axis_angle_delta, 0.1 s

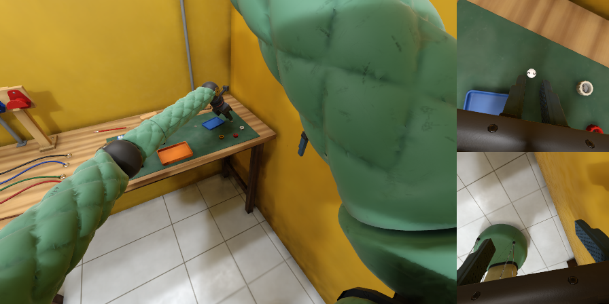R 555 -460 154, 0 0 -100, 0 -100 0, 110. L 1014 -270 42, 21 -49 -85, -91 -41 0, 20. Camera 146 -25 601, 71 -20 -67, -27 -96 0

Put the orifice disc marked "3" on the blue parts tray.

right position: 0.0 0.0 0.0
left position: 0.1 0.0 -0.5; rotation: -0.04 -0.25 0.97 1.7
